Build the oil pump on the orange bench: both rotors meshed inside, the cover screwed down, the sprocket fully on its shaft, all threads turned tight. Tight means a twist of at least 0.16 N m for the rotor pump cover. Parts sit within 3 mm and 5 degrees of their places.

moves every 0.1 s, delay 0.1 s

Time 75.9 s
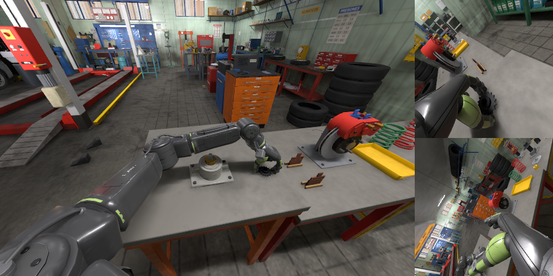C536 R613534262435492576574518565096t515488623i521606624m504606625r487607622l472604602e608604185 L559611348500600500400500499053t515487624i523417626m506420625r490460567l479461560e462573331 E523536

Lt500501500i500504500m500505500
Li500505500m500500499
Li500505500
Li500506500m500499500
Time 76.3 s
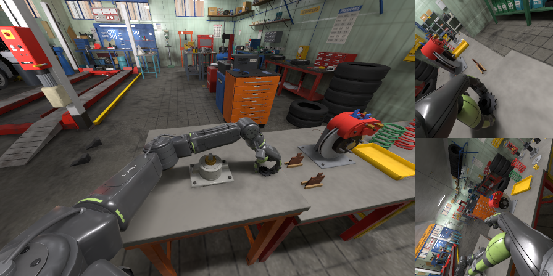C536 R613534262435492576574518565096t515488623i521606624m504606625r487607622l472604602e608604185 L559611348500600500400500499051t515488624i523422626m506422625r490460567l479461560e462573331 E523536

Lt500497500i500501500m500501500r500500499
Lt500492499i500502499m500504499r500500498l500499499
Lt501487499i500504499m500506499r500500497l501500497
Li500505499r500500497l501500497
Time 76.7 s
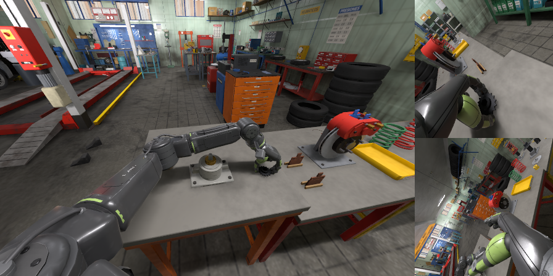C536 R613534262435492576574518565096t515488623i521606624m504606625r487607622l472604602e608604185 L559612348500600500400500499048t515486624i524423625m506423625r490460565l479461558e462573331 E523536

Lt501488499i499507499m500506499r500500497l501500497
Lr500500497l501500497
Lr500500497
Lr500500497l500500498
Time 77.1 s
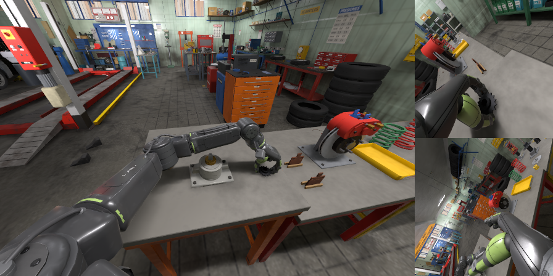C536 R613534262435492576574518565096t515488623i521606624m504606625r487607622l472604602e608604185 L559611348500600500400500499047t516486624i524424625m506423625r490460561l480461555e462573331 E523536

L498497499
L498488499501499499500r500499497l500499498
L499476500501497499500e498486502
L499461499500495500500e501477503
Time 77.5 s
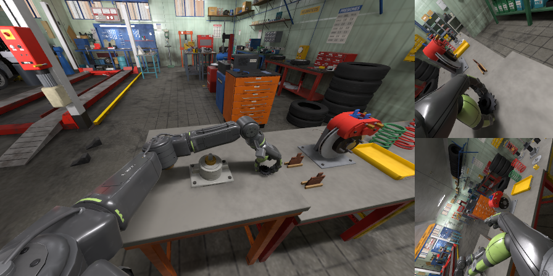C536 R613534262435492576574518565096t515488623i521606624m504606625r487607622l472604602e608605185 L558607348500600501400500496047t516486624i524424625m506423625r491460558l479460552e462571332 E523536

L499449499500494500500r499499499l500499499e504470504
L499443498500494500500
L497441498500493500500
L486446499500493500500r500499499l500499499
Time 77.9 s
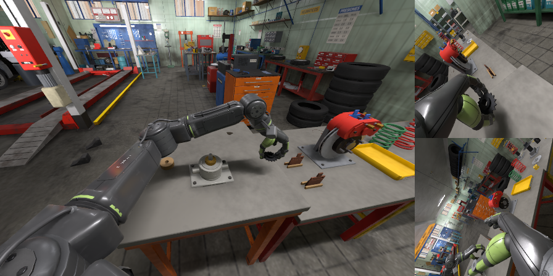C536 R613534262435492576574518565096t515488623i521606624m504606625r487607622l472604602e608604185 L558583347500600501401500487047t516486624i524424625m506423625r490459557l479459552e463557333 E523536

L472458499499493500500
L456475500499493500500
L445491500500493500500
L440499500500493501500e445501498
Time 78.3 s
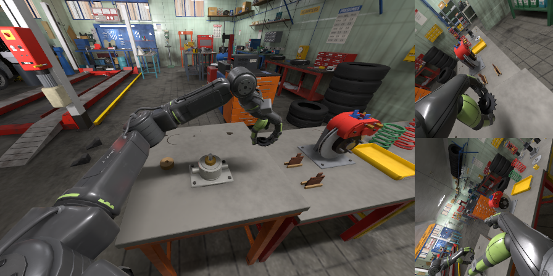C536 R613534262435492576574518565096t515488623i521606624m504606625r487607622l472604602e608604185 L541572347500600501403500476047t516486624i524424625m506423625r490458556l478458551e448553334 E523536

L439500500500494501500
L440500499500494500500
L442501499499494500500
L445508499499494501500
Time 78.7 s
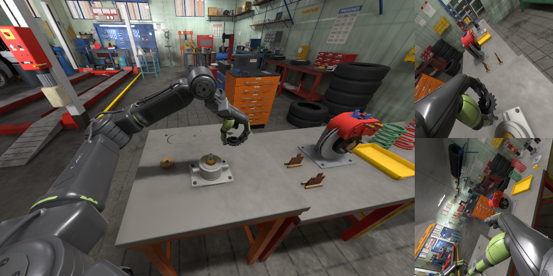C536 R613534262435492576574518565096t515488623i521606624m504606625r487607622l472604602e609604185 L512572347500600501406500465047t516486624i524424625m506423625r490458556l478458551e424555329 E523536

L454515500500495501500
L472521500
L489523500499499500500
L498515500
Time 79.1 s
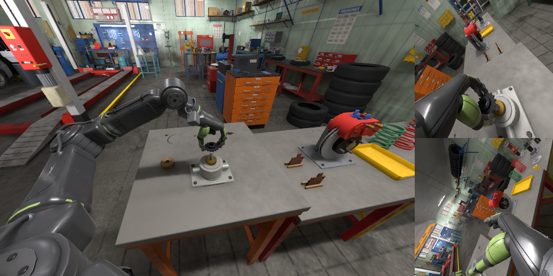C536 R613534262435492576574518565096t515488623i521606624m504606625r487607622l472604602e609604185 L502581347500600500408500461047t516486624i524424625m506423625r490458556l478458551e411559323 E523536

hold
L500499500500500501500
hold
hold
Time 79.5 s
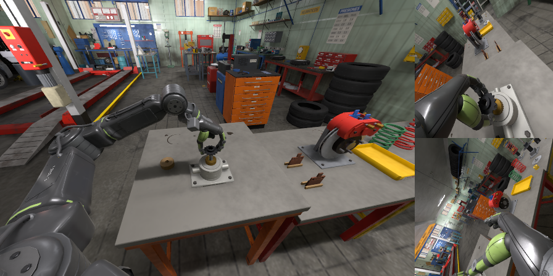C536 R613534262435492576574518565096t515488623i521606624m504606625r487607622l472604602e609604185 L502582347499600500408499461047t516486624i524424625m506423625r490458556l478458551e411560323 E523536

hold
hold
L500499500
L501499500
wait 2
L499499500
hold
L499501500501500499500
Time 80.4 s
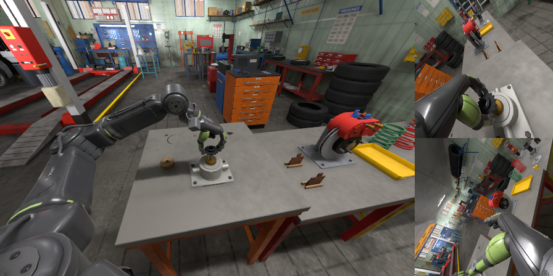C536 R613534262435492576574518565096t515488623i521606624m504606625r487607622l472604602e609604185 L502582347499600500408499461047t516486624i524424625m506423625r490458556l478458551e411560323 E523536

L499504499502500500500
L498505499
L499506499
L499506500
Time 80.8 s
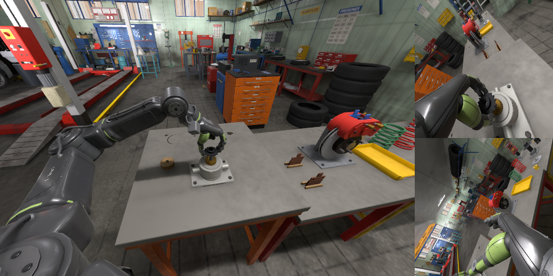C536 R613534262435492576574518565096t515488623i521606624m504606625r487607622l472604602e609604185 L502584347499600502408499461047t516486624i524424625m506423625r490458556l478458551e410561323 E523536

L499505500
L499506500
L500508500e496500498
L500509500
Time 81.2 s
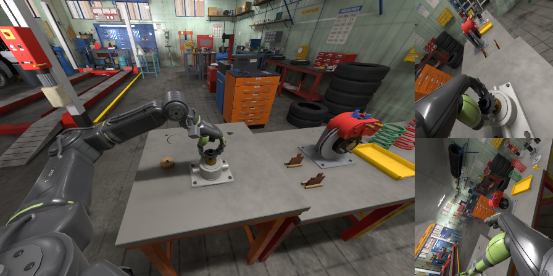C536 R613534262435492576574518565096t515488623i521606624m504606625r487607622l472604602e609604185 L502587347499600502408499461047t516486624i524424625m506423625r490458556l478458551e410561322 E523536

L499508500
L499506500t499488499r500499500
hold
hold
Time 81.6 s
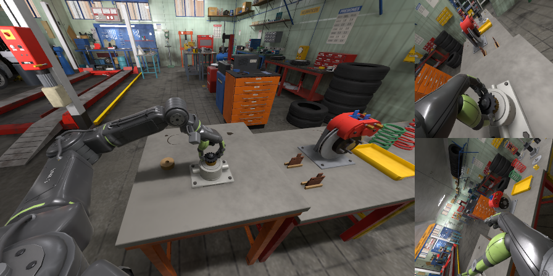C536 R613534262435492576574518565096t515488623i521606624m504606625r487607622l472604602e608605185 L502591347499600502408499461047t515486624i524424625m506424625r490458556l478458551e409563322 E523536

Lt500491499i500505500m500504499
Lt500497500i500502500m500502500
Lt501501500i500499500m500499500
Lt500503500i500497500m500497500
Lt500505500i500495500m500495500
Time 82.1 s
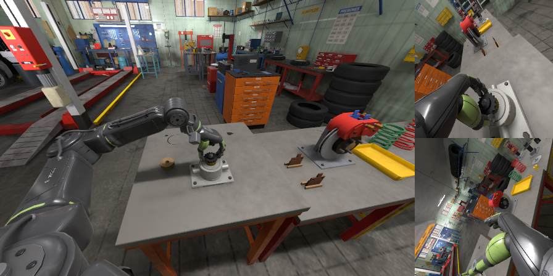C536 R613534262435492576574518565096t515488623i521606624m504606625r487607622l472604602e608605185 L502591347499600502408499461051t515488625i524422626m506422625r490457556l478458551e409562322 E523536

Lt500507500i500491500m500492500r500502503l500501504
Lt500504500i500493500r500502506l500501503
Lr500500505l501502506
L499498499t500503500i500495500m500495500r500500503l500501503
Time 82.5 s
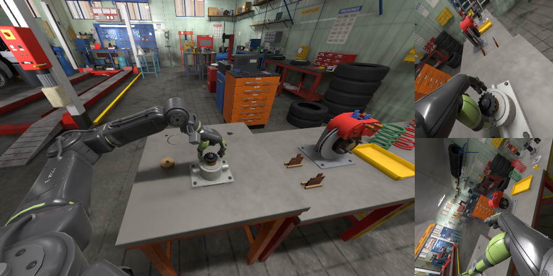C536 R613534262435492576574518565096t515488623i521606624m504606625r487607622l472604602e608605185 L502591347499600502408499461064t515493625i524414626m506414625r490459561l478460555e409562322 E523536

L499487499r500500502l500500503
L498475500500499499500r500500502l500500502
L495470500498498498500r500500502
L490470500494497496500t500507500i500494500m500493500r500500502
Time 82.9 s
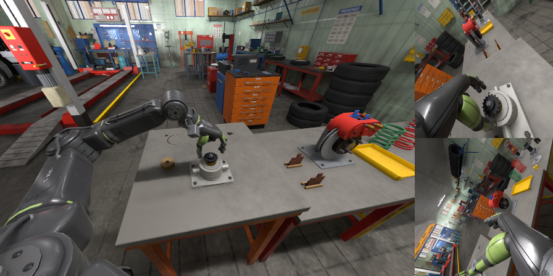C536 R613534262435492576574518565096t515488623i521606624m504606625r487607622l472604602e608605185 L501582347500600501408500460071t515496625i524410626m506410625r490459564l478460558e409560322 E523536

L480472500487493491500t500509500i500491500m500491500l500500501
L470476500481490487500r500501501
L461479500478488485500r500501501
L457481500477488484500
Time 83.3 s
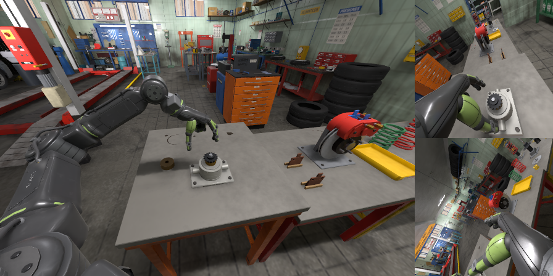C536 R613534262435492576574518565096t515488623i521606624m504606625r487607622l472604602e608605185 L488570346523594473417504445089t515505625i524401626m506402625r490460566l478460559e399559315 E523536

L460484499477488484500
L464486499477488484500
L474491500480490486500
L484494501484492489500
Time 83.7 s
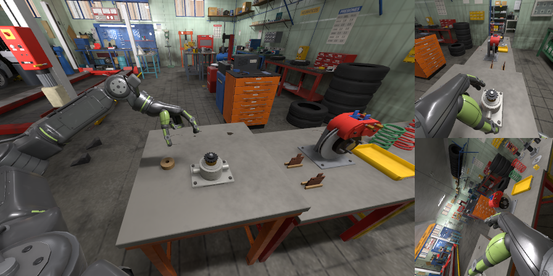C536 R613534262435492576574518565096t515488623i521606624m504606625r487607622l472604602e609605185 L476565345546576454427503431089t515505625i524401626m506402625r490460566l478460559e387558301 E523536

L493497500491496494500
hold
hold
L501500500500500501500
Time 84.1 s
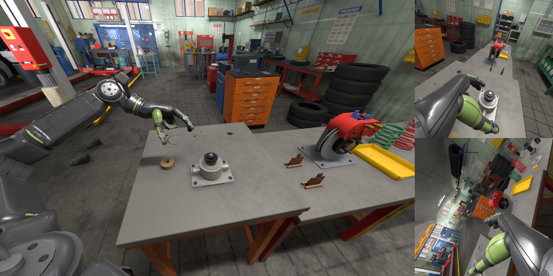C536 R613534262435492576574518565096t515488623i521606624m504606625r487607622l472604602e609605185 L474564344552569450430501429089t515505625i524401626m506402625r490460566l478460559e385558299 E523536

hold
L500500500500500500500
hold
hold
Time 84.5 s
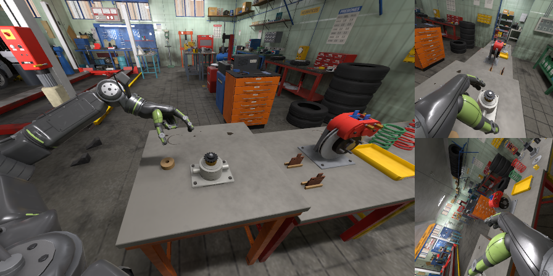C536 R613534262435493576574518565096t515488623i521606624m504606625r487607622l472604602e609605185 L474564344552569450430501428089t515505625i524401626m506402625r490460566l478460559e385558299 E523536

hold
hold
hold
hold
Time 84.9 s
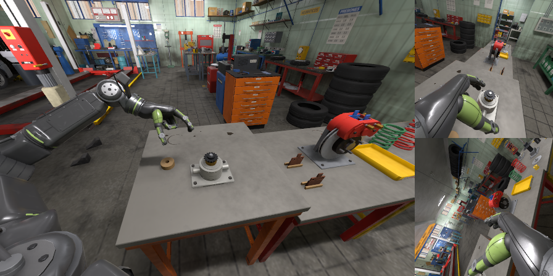C536 R613534262435493576574518565096t515488623i521606624m504606625r487607622l472604602e609605185 L474564344552569450430501428089t515505625i524401626m506402625r490460566l478460559e385558299 E523536

hold
hold
hold
hold
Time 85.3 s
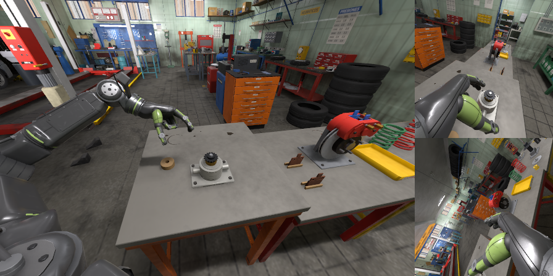C536 R613534262435493576574518565096t515488623i521606624m504606625r487607622l472604602e609605185 L474564344552569450430501428089t515505625i524401626m506402625r490460566l478460559e385558299 E523536

done
